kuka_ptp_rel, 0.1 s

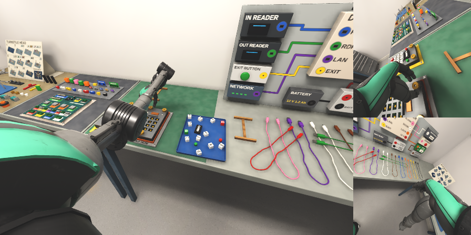R joints 118 106 -67 134 -89 103 -137, 289 -398 362, -1 1 -100, 94 -34 -1, 96, tips 15 -12 123, 21 106 124, 4 106 125, -13 107 122, -28 104 102. L joints 62 23 -7 37 -19 -102 97, 555 526 60, 2 0 -100, 47 -88 1, 28, tips 15 -25 125, 23 -69 125, 6 -68 126, -10 -40 66, -21 -39 59. Torso joints 320. Base. Camera 97 47 505, 64 43 -64, 54 -84 -3

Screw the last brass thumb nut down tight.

L: PTP_REL {A1 -0.10, A2 -0.07, A3 0.03, A4 -0.21, A5 0.00, A6 0.26, A7 0.18}
L: GRIP(28.7)
